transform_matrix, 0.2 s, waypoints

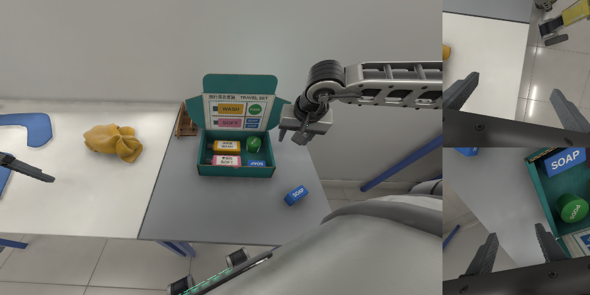R 332 -357 915, 14 -18 -97, 62 78 -5, 57. L 340 266 981, -1 -21 -98, -87 49 -10, 110. Base. Head -23 50. Camera 111 -29 1274, 59 -25 -77, -38 -92 0
right matrix: -0.772 0.619 0.143 0.332 0.595 0.784 -0.178 -0.357 -0.223 -0.052 -0.974 0.915; gripper: 0.057
left matrix: -0.501 -0.865 -0.005 0.340 -0.846 0.491 -0.209 0.266 0.184 -0.101 -0.978 0.981; gripper: 0.110
base: 0.000 0.000 0.000
head: -0.395 0.880

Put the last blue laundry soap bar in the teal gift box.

right matrix: -0.772 0.619 0.143 0.332 0.595 0.784 -0.178 -0.357 -0.223 -0.052 -0.973 0.915
left matrix: -0.501 -0.865 -0.004 0.340 -0.846 0.491 -0.209 0.266 0.183 -0.101 -0.978 0.981
base: 0.000 0.000 -0.110
